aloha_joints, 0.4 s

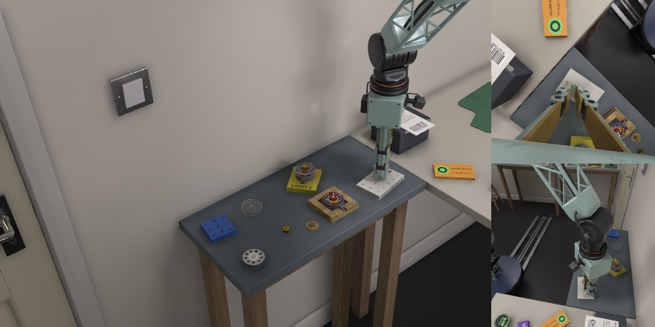R joints 20 57 81 0 41 -55, 890 -313 37, 0 0 -100, -58 81 0, 12. Torso joints 161. Camera 70 636 990, 67 -43 -60, -58 -81 -7
[0.349, 1.003, 1.421, 0.001, 0.718, -0.969, 0.07, 0.161]

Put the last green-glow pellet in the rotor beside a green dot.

[0.349, 1.006, 1.420, 0.001, 0.716, -0.969, 0.00, 0.161]
